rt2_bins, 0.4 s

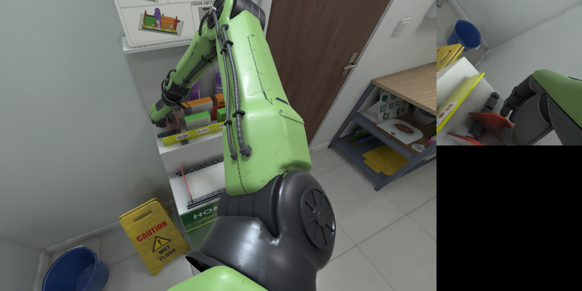R 551 -478 1043, 20 -41 -89, 68 71 -17, 15, tips 15 31 124, 24 61 125, 6 62 125, -10 40 66. Base. Head -62 48. Camera 87 -70 1539, 32 -59 -74, -88 -47 0

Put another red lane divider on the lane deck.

0 128 128 128 128 128 128 248 128 131 129 128 123 129 128 123 129 128 128 128 128 128 128 128 128
